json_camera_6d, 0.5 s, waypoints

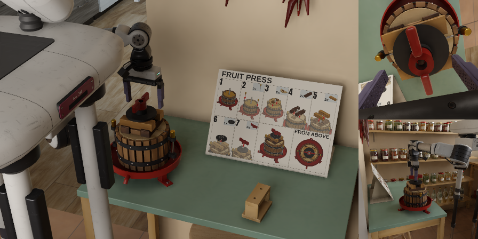R -111 -59 1786, 3 86 51, -91 -19 38, 105. Base. Camera 1113, -3 -86 -51
{"arm": {"position": [-0.111, -0.059, 1.786], "rotation": [-0.424, 0.475, -0.771, -0.905, -0.192, 0.379], "gripper": 0.105}, "base": [0.000, 0.000, 0.000]}

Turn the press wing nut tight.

{"arm": {"position": [-0.122, -0.054, 1.781], "rotation": [-0.437, 0.468, -0.768, -0.899, -0.197, 0.391], "gripper": 0.065}, "base": [0.000, 0.000, 0.000]}
